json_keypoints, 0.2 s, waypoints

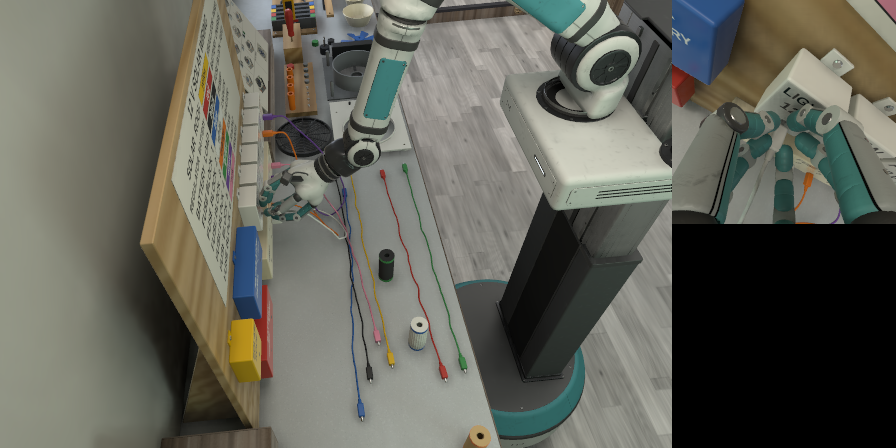R 683 19 263, 80 1 -59, -18 -95 -25, 23, tips 0 -19 146, 18 -6 147, 11 15 146, -12 17 148, -19 -6 147. Base. Camera 562 767 1059, -1 -65 -76, -100 8 -5
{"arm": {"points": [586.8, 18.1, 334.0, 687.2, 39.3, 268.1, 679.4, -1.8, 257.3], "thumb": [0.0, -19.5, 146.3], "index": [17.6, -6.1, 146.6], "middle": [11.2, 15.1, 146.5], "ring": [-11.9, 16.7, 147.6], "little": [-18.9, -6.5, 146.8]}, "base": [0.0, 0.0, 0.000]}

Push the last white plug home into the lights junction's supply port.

{"arm": {"points": [583.6, 17.8, 323.0, 689.4, 31.8, 266.4, 685.2, 5.0, 258.9], "thumb": [0.0, -19.0, 146.2], "index": [16.9, -5.2, 146.7], "middle": [11.0, 16.1, 146.8], "ring": [-13.8, -1.9, 140.0], "little": [-10.4, 9.9, 139.8]}, "base": [0.0, -0.7, 0.000]}
